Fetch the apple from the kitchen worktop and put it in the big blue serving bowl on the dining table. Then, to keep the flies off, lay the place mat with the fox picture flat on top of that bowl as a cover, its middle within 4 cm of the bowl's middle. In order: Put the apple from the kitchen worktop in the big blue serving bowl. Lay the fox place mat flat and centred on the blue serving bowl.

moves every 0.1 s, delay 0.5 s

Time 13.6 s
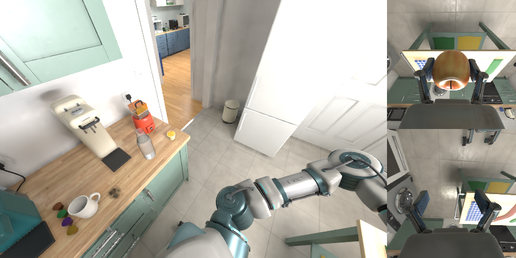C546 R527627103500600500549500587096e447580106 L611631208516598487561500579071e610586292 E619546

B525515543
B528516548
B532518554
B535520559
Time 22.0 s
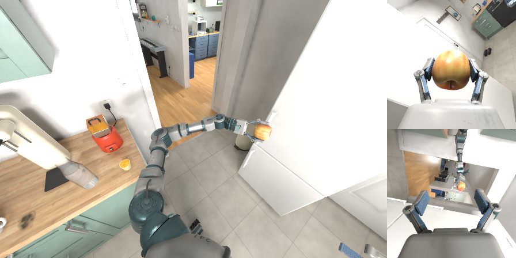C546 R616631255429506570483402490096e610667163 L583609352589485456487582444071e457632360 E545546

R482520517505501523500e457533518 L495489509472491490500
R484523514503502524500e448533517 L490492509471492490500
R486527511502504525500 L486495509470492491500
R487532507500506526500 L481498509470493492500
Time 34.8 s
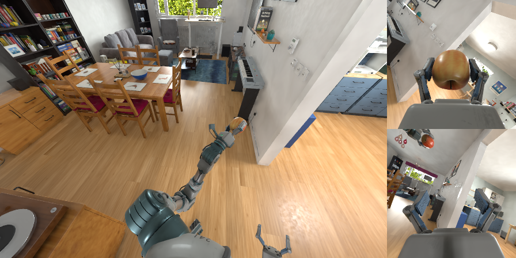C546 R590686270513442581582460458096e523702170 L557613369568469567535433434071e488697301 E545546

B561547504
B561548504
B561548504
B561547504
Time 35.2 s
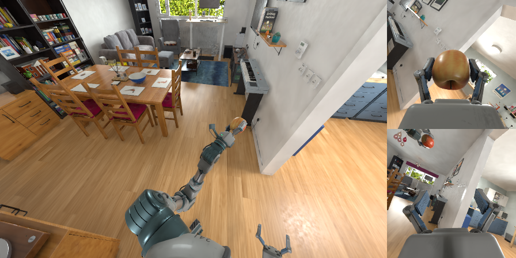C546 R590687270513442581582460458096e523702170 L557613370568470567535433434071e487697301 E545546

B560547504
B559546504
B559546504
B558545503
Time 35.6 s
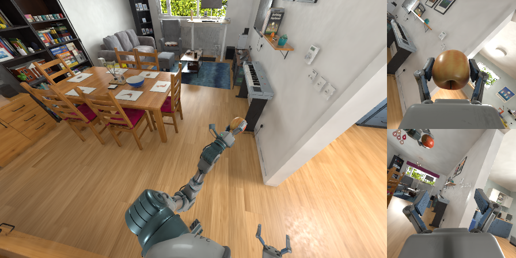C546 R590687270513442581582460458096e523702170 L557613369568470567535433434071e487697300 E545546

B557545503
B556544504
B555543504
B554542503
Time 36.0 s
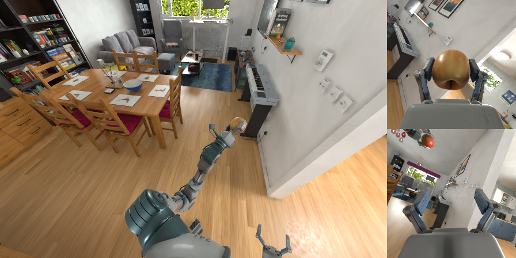C546 R590686270513442581582460458096e523702170 L557613369568469567535433434071e488697300 E545546

B552541503
B550539504
B549538504
B547536503
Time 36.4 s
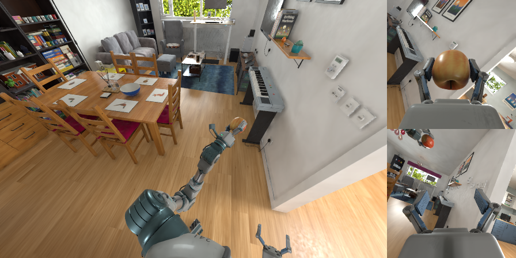C546 R590687270513442581582460458096e523702170 L557613369568470567535433434071e488697300 E545546

B544535502
B543534503
B541532503
B539530502
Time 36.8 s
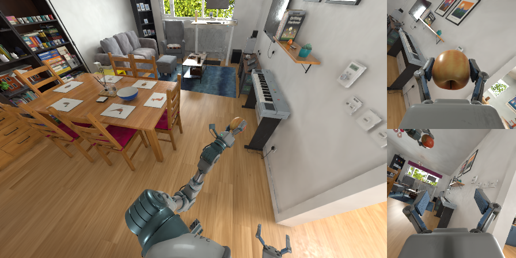C546 R590686270513442581582460458096e523702170 L557613369568470567535433434071e488697301 E545546

B535528502
B533526502
B531524502
L500497497 B529522502
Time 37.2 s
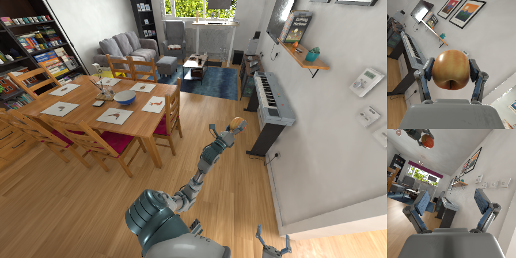C546 R590686270513442581582460458096e523702171 L557613369568469567535433434071e488697301 E545546

B526520502
B523518502
B521516501
B518514501
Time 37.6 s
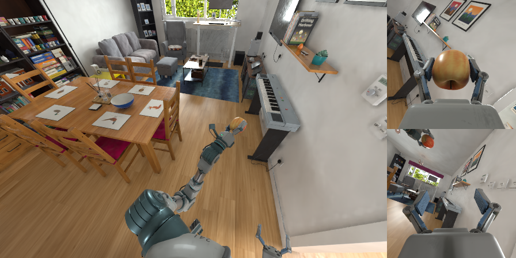C546 R590686269513442581582460458096e524702171 L557613369568469567535433434071e488697302 E545546

B514511501
B511509501
B509507501
B506505500
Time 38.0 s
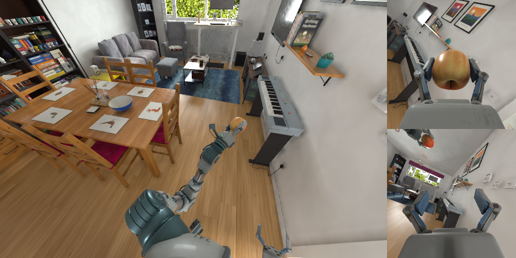C546 R590686269513442581582460458096e524702172 L557613369568469567535433434071e488697302 E545546

B503502500
hold
hold
hold
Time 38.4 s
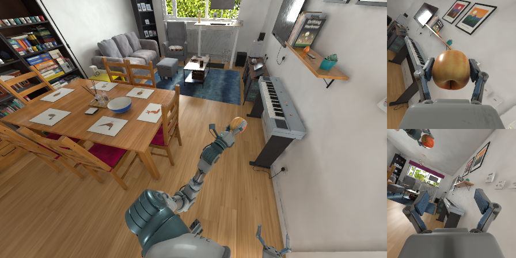C546 R590686269513442581582460458096e524702172 L557613369568469567535433434071e489697303 E545546

hold
hold
hold
L498498500
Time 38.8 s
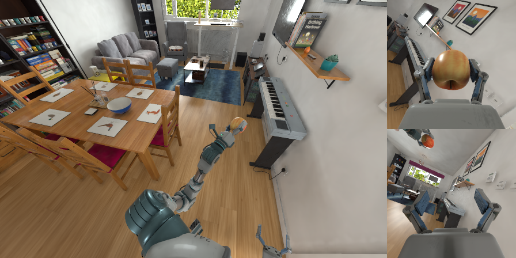C546 R590686269513442581582460458096e524702173 L557613369568469567535433434071e489697304 E545546

L492501504499499500500
L483504510497497501500
L470508519494495502500e488502505
L459511526492493502500e483502507
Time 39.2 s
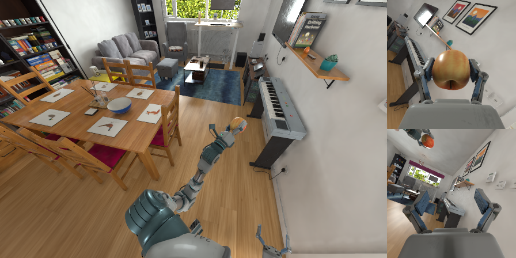C546 R590687270513442581582460458096e524702174 L557613369568469567535433434071e488697304 E545546

L452514532490492502500e478501510
L447515535490491503500e476500512
L445517536489491503500e476499513
L445517536489490503500e476498513
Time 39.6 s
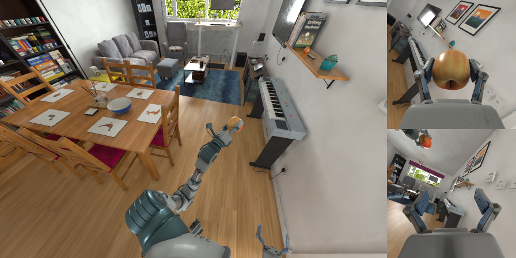C546 R590687270513442581582460458096e524702174 L552615373566472570537431437071e486697305 E545546

L446516536489490503500e477496513
L446516536489490503500e477494514
L445517535489490503500e477494514
L444517533489490503500e478493513
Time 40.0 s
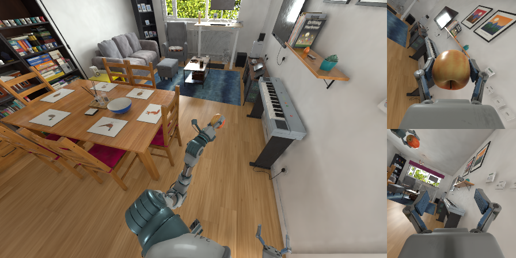C546 R590687270513442581582460458096e524702174 L531622387558486580547425453071e476698309 E545546

L444518530489490504500e479493511
L443519527489490504500e478492510
L442520524488490504500e478492509
L441521521488489504500e479492508
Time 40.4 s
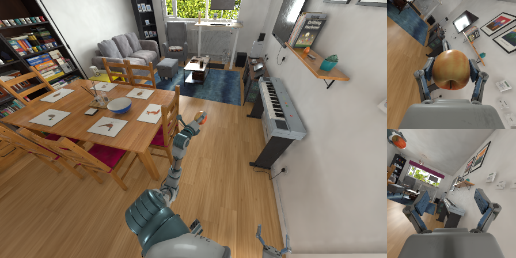C546 R590687270513442581582460458096e524702174 L508630403547502588555421472071e466696315 E545546

L440522517488489503500e479493506
L439523514488489503500e478493505
L438523510488489504500e478492503
L438524506487489504500e479492502
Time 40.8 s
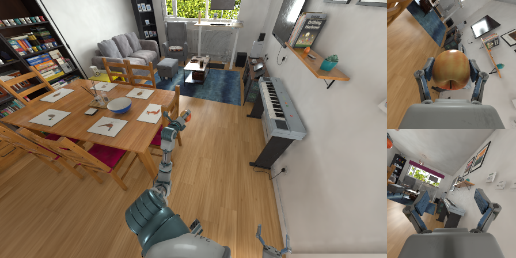C546 R590687270513442581582460458096e524702173 L484639416534519592561421494071e456693320 E545546

L438525501487489504500e479493500
L438525497487489504500e479494498
L439526493488489504500e480495496
L439527490488489504500e480495495
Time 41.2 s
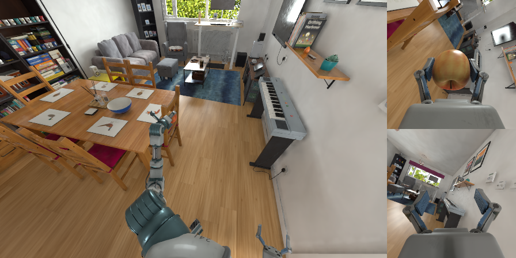C546 R591686269513442581582460458096e525702173 L458649424519537591564425517071e446690322 E545546

L440527486488489504500e481495494
L441526483488489504500e481495493
L441526482488490504500e481494493
L441527482488490504500e481493495
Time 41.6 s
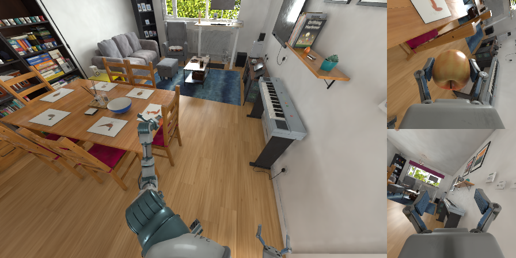C546 R591686269513442581582460458096e525702173 L431661425503554584563434540071e437687322 E545546

L441527481487489504500e482492496
L442526481488489504500e482491497
L446524482489491504500e483489498
L452521484490492504500e485489500
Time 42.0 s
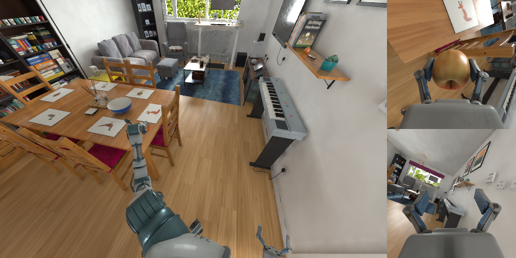C546 R591687269513442581582460458096e525702173 L405674420488568573558446560071e429686319 E545546

L464515488492493503500
L476509491495495503500
L488503495
L496499497499499501500
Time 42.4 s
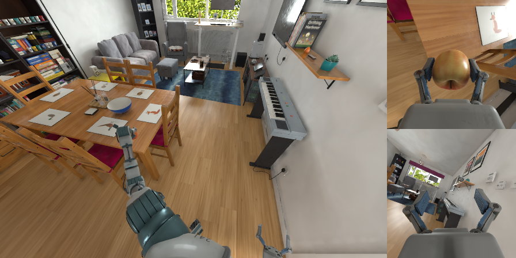C546 R591686269513442581582460458096e525702173 L380687413475578557550461577071e421682317 E545546

hold
hold
hold
hold
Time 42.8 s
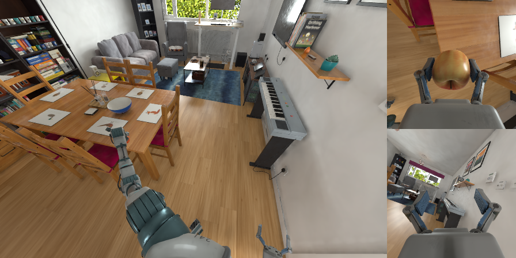C546 R591686269513442581582460458096e526702173 L366694409468583546545471584071e416678317 E545546

L502498498
hold
hold
hold
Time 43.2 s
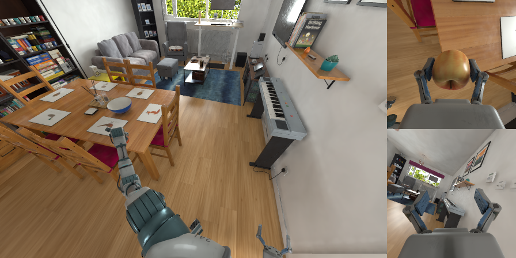C546 R591686269513442581582460458096e526702173 L366694409467583545544472585071e416678317 E545546

L500497499 B501502500
B503506500
B505513500
B507521501
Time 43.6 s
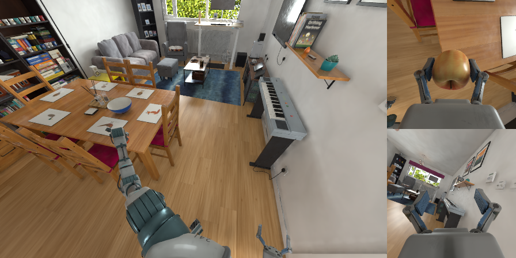C546 R591686269513442581582460458096e526702173 L366694409467583545545471585071e416678317 E545546

B510529501
B513535501
B516541501
B518546501
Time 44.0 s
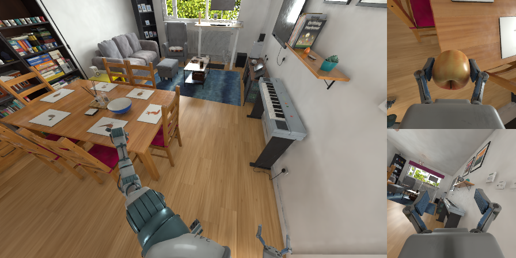C546 R591687270513442581582460458096e525702174 L366693410467583545545471585071e415678317 E545546

B520551501
B521556501
B523560501
B524563502
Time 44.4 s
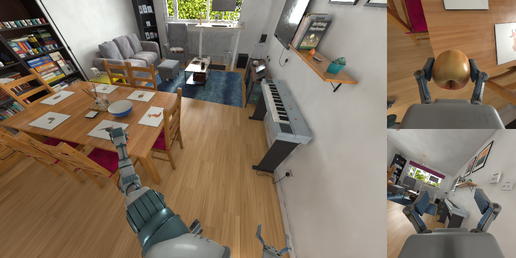C546 R590687271513442581582460458096e525702173 L365693410467583545545471585071e415678317 E545546

B525565502
B525567502
B526568502
B526568501
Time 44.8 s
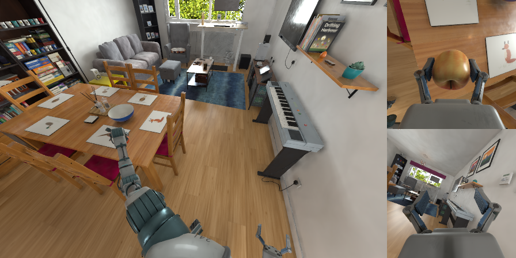C546 R590687270513442581582460458096e525702172 L365693410467583545545471585071e416678315 E545546

B525567501
B525566502
B524563502
B523560501
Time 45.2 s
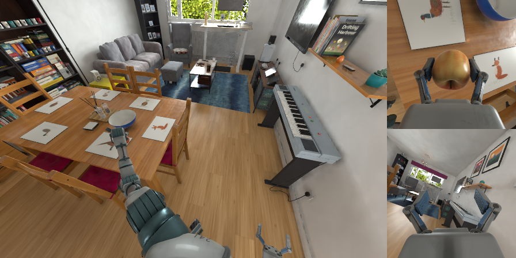C546 R591686270513442581582460458096e526702170 L366694410467583545545472585071e417678314 E545546

B521556501
B520552501
B517546501
B515540501
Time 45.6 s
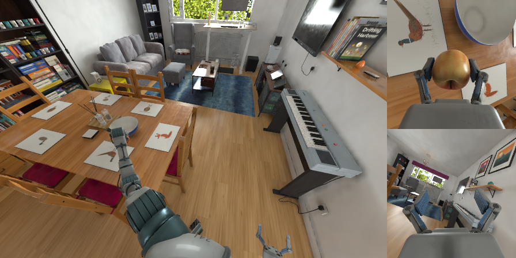C546 R591686269513442581582460458096e527702170 L366694409467583545545471585071e418678313 E545546

B513535501
B511528501
B508521501
B505514500
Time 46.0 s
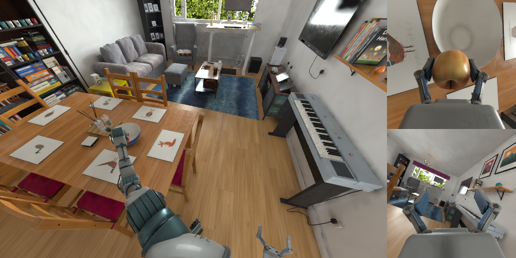C546 R592686269513442581582460458096e527702170 L367694408467583545545472585071e418678313 E545546

B503507500
hold
hold
hold
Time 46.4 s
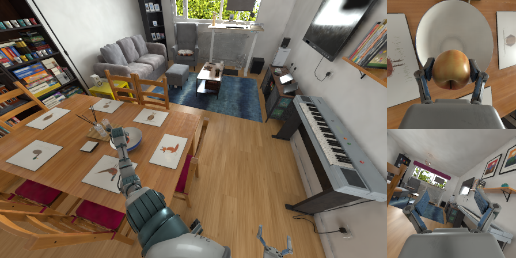C546 R592686268513443581582460458096e527702170 L367694408467583545544472585071e418678314 E545546

hold
hold
L498506503
L497514507
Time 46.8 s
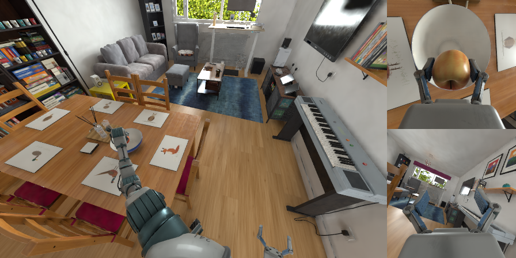C546 R592686268513442581582460458096e527702172 L367694408467583545545472585071e417679315 E545546

L496522511501501500500
L496528514501502500500
L496532516
L495531516501501500500
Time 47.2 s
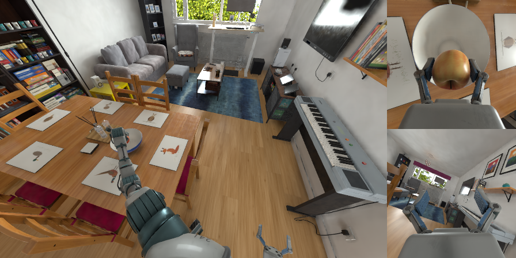C546 R591686269513442581582460458096e526702173 L366694409467583545545471585071e416678317 E545546

L496525513
L496519509501501501500
L496516507
L496515506
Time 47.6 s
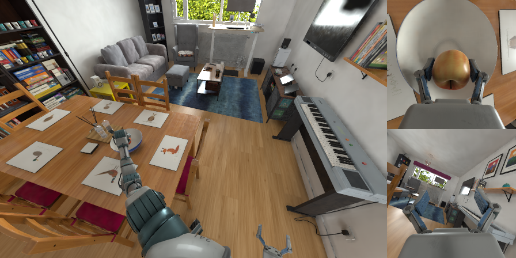C546 R591686269513442581582460458096e525702173 L364705415468583546546471584071e416677319 E545546

L496512506
L497511505500500500524
L499509501
L500507499
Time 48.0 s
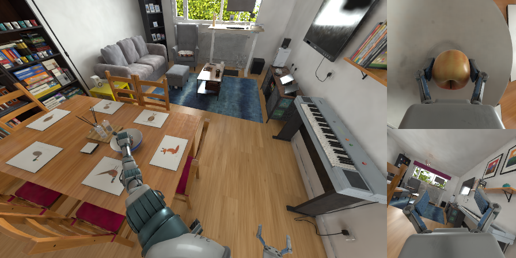C546 R591686269513442581582460458096e526702173 L362717421468583546547471584071e417673324 E545546

hold
hold
hold
hold
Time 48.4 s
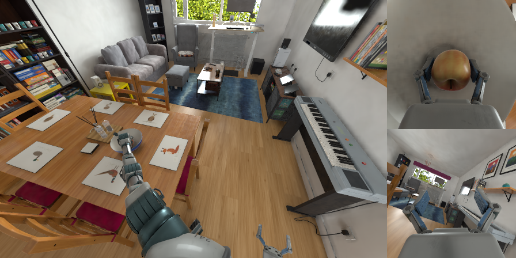C546 R591687270513442581582460458096e525702174 L360723425468583546547471584077e417668330 E545546

hold
hold
L501497497
hold
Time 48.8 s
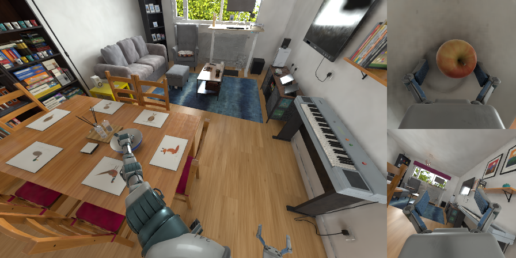C546 R591686269513442581582460458096e526702173 L360724424468583546547471584095e418667330 E545546

hold
hold
L502488496
L505478493e501510492
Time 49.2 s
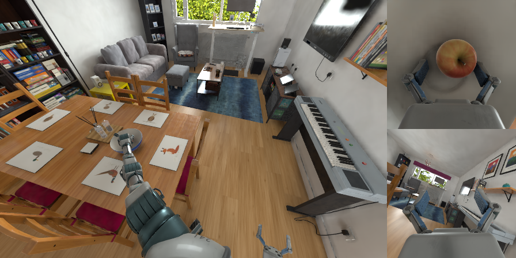C546 R591686269513442581582460458096e525702173 L360724424468583546547471584095e418668330 E545546

L507466489
L509457486
L511451485
L513453485500501499500
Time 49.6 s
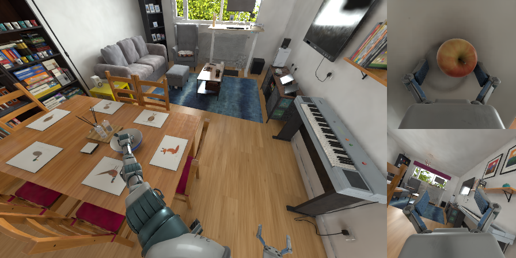C546 R591686269513442581582460458096e526702173 L361723424468583546547471584095e418668329 E545546

L523461485500505499500e501509491
L535471484499509500500e506514488
L548484483499514501500e508519483
L556494483499518501500e510520480
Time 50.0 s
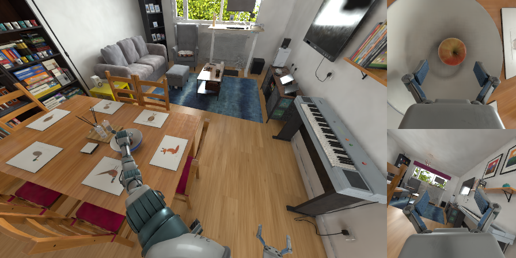C546 R591686269513442581582460458096e526702173 L364708419468582547547471583096e417674323 E545546

L560500483499519501500e511520480
L561500484499520501500e510517481
L561501484499520500500e509515483
L561502484499520500500e509512484
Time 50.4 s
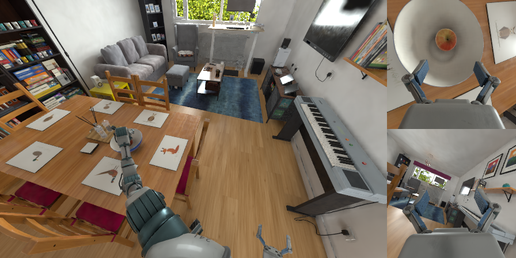C546 R591686269513442581582460458096e526702173 L376693413472582550555471579096e417679318 E545546

L559505484499520500500e509511485
L555510484499519500460e508511485
L548517486499514500460e510512485
L542523488499508500460e514512484
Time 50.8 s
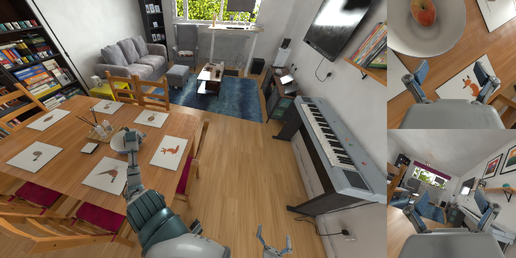C546 R591686269513442581582460458096e525702173 L401693406484582555575474560095e421688308 E545546

L535529490500504500460e516512483
L529534491500502499460e517512482
L526536492500501499460e517511482
L523535492500500500466e516509483
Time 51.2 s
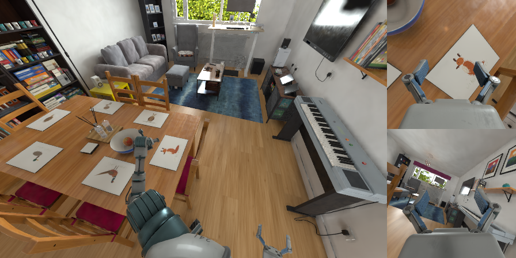C546 R591686270513442581582460458096e525702174 L424697400498582557589476538093e425693301 E545546

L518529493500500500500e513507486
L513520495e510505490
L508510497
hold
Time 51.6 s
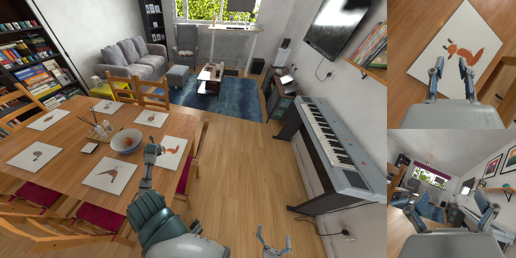C546 R591686270513442581582460458096e525702174 L438711396501583556591476534025e431698294 E545546

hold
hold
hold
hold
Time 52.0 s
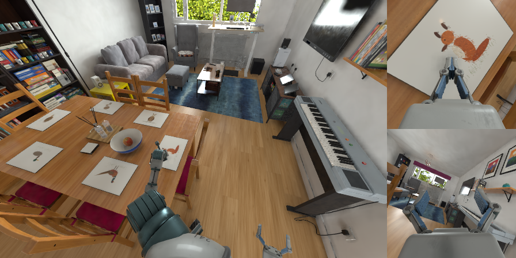C546 R591687270513442581582460458096e525702174 L446723394501583556591476534000e437701288 E545546

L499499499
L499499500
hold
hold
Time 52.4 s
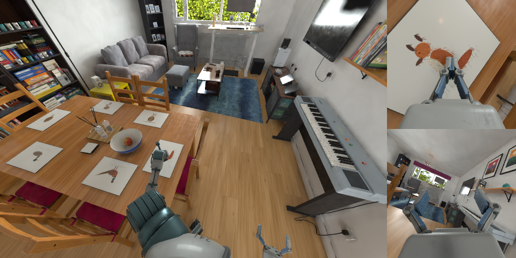C546 R591687270513442581582460458096e525702174 L446723394501583556591476534000e438702287 E545546

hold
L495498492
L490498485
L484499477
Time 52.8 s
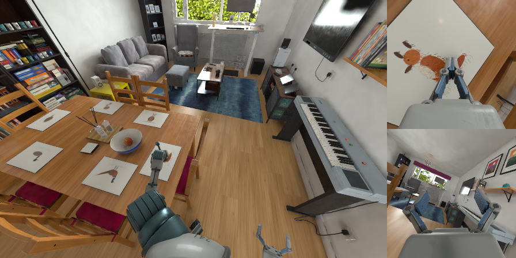C546 R591687270513442581582460458096e525702174 L446723395501583556591476534000e437702288 E545546

L480499471e490499471
L477499468e485496468
L479500470e476490469
L484504478e479490476
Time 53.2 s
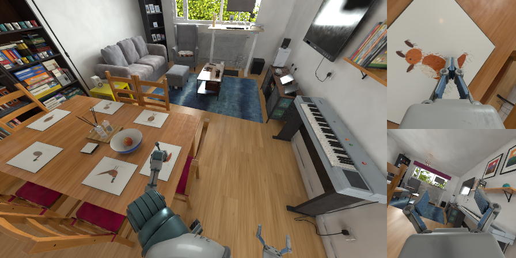C546 R591687270513442581582460458096e525702174 L444723393501583556591476534000e437702286 E545546

L490508486
L495511492
R501499499 L500511496
L508508496
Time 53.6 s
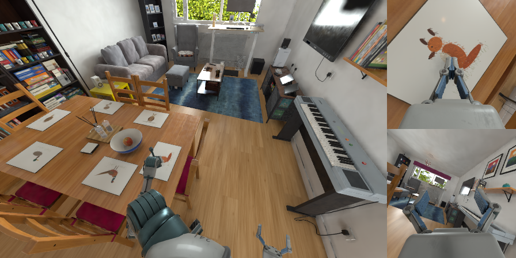C546 R591686270513442581582460458096e525702174 L436723381501583556591476534000e432701275 E545546

L517508494
L521508494e515506496
L522508494e515506497
L516508496
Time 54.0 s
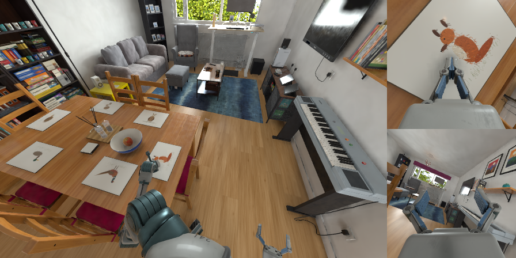C546 R591686270513442581582460458096e525702174 L432727376501582557591476534000e426698267 E545546

hold
hold
B500499500
B495496500
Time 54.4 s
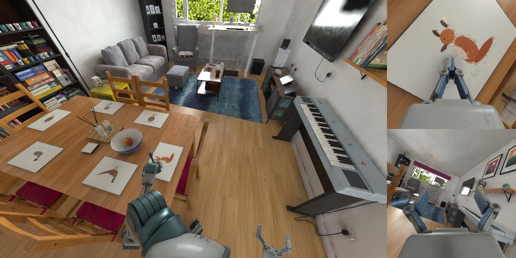C546 R591687270513442581582460458096e525702175 L438727375500582558591476534000e429699266 E545546

B486492500
B476486500
B467480500
B458475501
